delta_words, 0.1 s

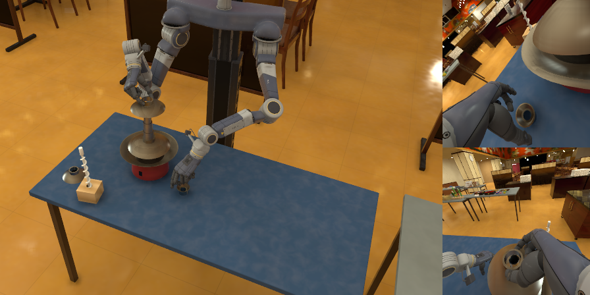R -250 974 1446, 59 73 -34, -50 0 -87, 27, tips 16 17 124, 16 73 125, 6 45 63, -10 43 56, -22 41 51. L -87 1272 1283, 0 100 0, 77 0 64, 69, tips 15 5 124, 20 -100 126, 5 -56 109, -10 -40 66, -21 -39 60. Base. Camera 1338, 4 64 77, 100 -6 0

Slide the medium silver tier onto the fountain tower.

R right 0 close 15t502526494i503476493m500500500r500500500l500500500 L right 0 open 27t500507498i504495498m501452517r500500500l500500500 B500500500
